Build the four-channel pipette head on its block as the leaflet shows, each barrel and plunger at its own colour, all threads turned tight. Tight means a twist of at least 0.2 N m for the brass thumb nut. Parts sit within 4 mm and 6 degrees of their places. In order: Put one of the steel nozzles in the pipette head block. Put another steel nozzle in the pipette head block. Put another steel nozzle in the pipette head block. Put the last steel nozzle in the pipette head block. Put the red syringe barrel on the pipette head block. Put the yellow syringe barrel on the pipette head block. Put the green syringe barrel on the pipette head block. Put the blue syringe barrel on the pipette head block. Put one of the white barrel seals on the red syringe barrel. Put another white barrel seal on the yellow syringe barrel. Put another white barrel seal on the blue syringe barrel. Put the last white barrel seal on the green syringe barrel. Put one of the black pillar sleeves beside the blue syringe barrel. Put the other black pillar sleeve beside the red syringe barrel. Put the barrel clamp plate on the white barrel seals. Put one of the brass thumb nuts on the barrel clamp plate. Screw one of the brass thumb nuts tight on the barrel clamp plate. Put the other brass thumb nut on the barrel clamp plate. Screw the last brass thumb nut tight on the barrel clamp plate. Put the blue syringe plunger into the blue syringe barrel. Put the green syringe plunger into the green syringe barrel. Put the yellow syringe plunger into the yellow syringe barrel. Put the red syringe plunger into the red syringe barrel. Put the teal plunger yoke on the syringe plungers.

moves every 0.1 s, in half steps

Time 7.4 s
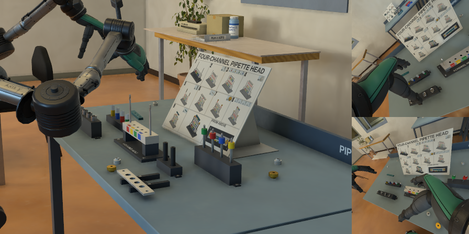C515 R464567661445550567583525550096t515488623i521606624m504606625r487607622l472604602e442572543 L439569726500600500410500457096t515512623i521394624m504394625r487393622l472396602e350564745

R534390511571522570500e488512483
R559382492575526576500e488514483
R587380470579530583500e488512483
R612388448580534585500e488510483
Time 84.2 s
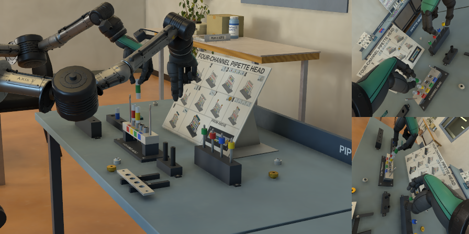C515 R504586637500600499508501600032t515523624i524571625m506571625r490540566l478539560e449567560 L475584682499600500400499498008t515467625i524446626m506441626r490460563l478460557e384567724

L508558497499502497500
L502556501
L500554500
L500544500
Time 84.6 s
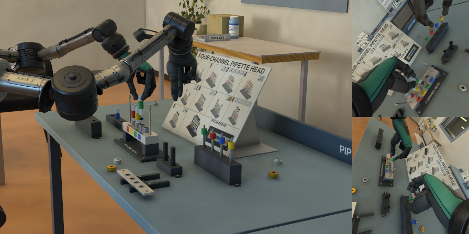C515 R504586637500600499508501600032t515523624i524571625m506571625r490540566l478539560e449567560 L476596682500600500400500498008t515467625i524446626m506441626r490460563l478460557e383574723

L500532500t501497499m500502499l501500499
L499516502
L497506501
hold
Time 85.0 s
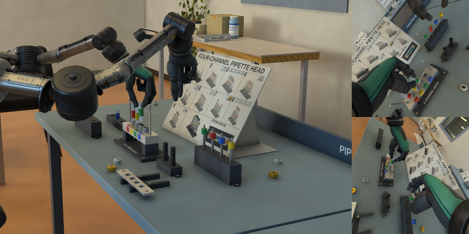C515 R504586637500600500508501600032t515523624i524571625m506571625r490540566l478539560e449567560 L476600682501600500400501498008t516466624i524446626m506442625r490460563l479460556e382576724

hold
hold
hold
L500498500
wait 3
L501502498502500501500
L503506499505500503500
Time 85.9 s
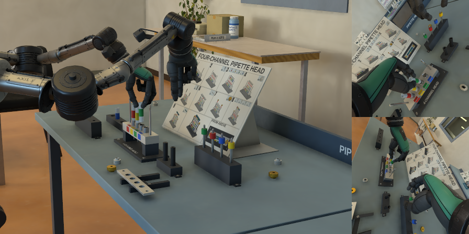C515 R504586637500600499508501600032t515523624i524571625m506571625r490540566l478539560e449567560 L477601682500600501400500498008t516466624i524446626m506442625r490460563l479460556e382576724

L503510499505500503500
L503510499504500502500
L501512498
L501512498502500501500
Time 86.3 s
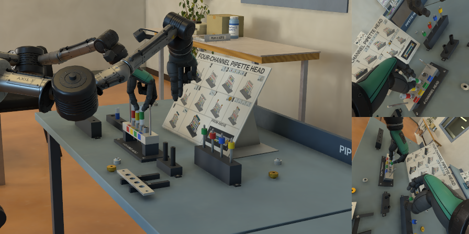C515 R504586637500600500508501600032t515523624i524571625m506571625r490540566l478539560e449567560 L477603682499600503400499498008t516466624i524446626m506442625r490460563l479460556e383576722

L500508500
hold
hold
L498500499
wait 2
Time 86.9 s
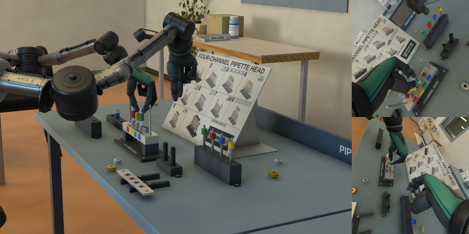C515 R504586637500600500508501600032t515523624i524571625m506571625r490540566l478539560e449567560 L477604682499600504400499498008t516466624i524446626m506442625r490460563l479460556e383576722

L500504500e500496504
L500508500
L500506500
hold
